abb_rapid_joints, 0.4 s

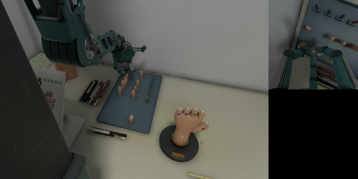R joints -4 1 72 -30 -23 -147, 481 -9 65, 23 -9 -97, -96 12 -24, 23, tips 0 -20 152, 18 10 152, -17 10 152. Torso joints 837. Base. Camera -163 -214 553, 72 19 -67, 28 -96 3
MoveAbsJ [-4.0,0.8,72.5,-30.3,-23.0,-147.4], vmax, fine, tool0;
g_MoveTo 23.5;
Set_thumb [0.0,-19.8,152.1];
Set_index [17.6,10.1,152.2];
Set_middle [-17.3,10.0,151.9];
Set_torso [836.6];
Set_base [0.0,0.0,0.0];

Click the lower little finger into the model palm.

MoveAbsJ [-3.9,1.0,71.4,-31.3,-22.1,-146.3], vmax, fine, tool0;
g_MoveTo 23.7;
Set_thumb [0.0,-19.2,151.8];
Set_index [17.7,9.9,151.4];
Set_middle [-17.3,10.0,151.8];
Set_base [0.1,0.0,0.0];
